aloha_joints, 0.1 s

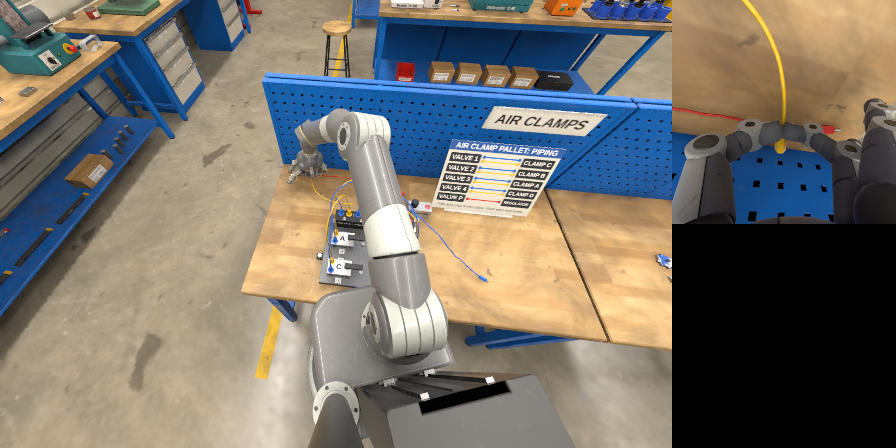R joints 2 68 20 64 -41 46 -72, 806 111 47, 21 3 -98, 9 99 5, 0, tips 0 -13 158, 30 104 173, 0 6 160, -30 98 175. Torso joints 876. Base. Camera 6 144 890, 51 -10 -85, -19 -98 0
[0.042, 1.188, 0.357, 1.120, -0.712, 0.808, -1.265, 0.00, 0.000, -0.013, 0.158, 0.030, 0.104, 0.173, 0.000, 0.006, 0.160, -0.030, 0.098, 0.175, 0.876, 0.000, 0.000, 0.000]

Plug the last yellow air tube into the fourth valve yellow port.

[0.042, 1.180, 0.358, 1.121, -0.712, 0.818, -1.269, 0.00, 0.000, -0.002, 0.151, 0.030, 0.102, 0.174, 0.000, -0.013, 0.148, -0.030, 0.094, 0.178, 0.876, 0.000, 0.000, 0.000]
